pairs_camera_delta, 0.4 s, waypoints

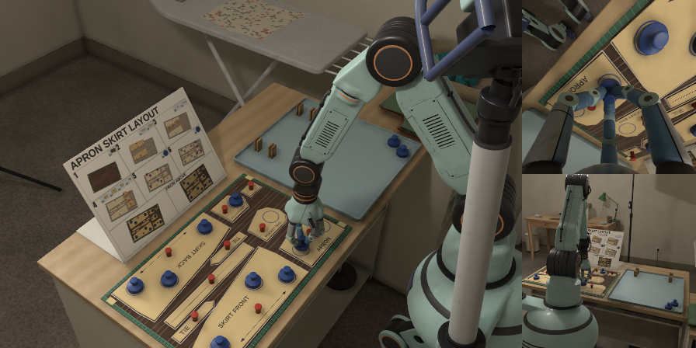R 106 165 1418, 0 75 67, -96 -19 21, 11, tips 0 -13 146, 12 7 146, -11 7 147. Base. Camera 1126, 0 -74 -67

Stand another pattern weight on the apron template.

position x=+0 y=+5 z=+6 grip=-11 thumb thumb_x=+0 thumb_y=+16 thumb_z=-9 index index_x=-19 index_y=-10 index_z=-12 middle middle_x=+21 middle_y=-13 middle_z=-15 | base forward=+0 left=+0 turn_left=+0.0
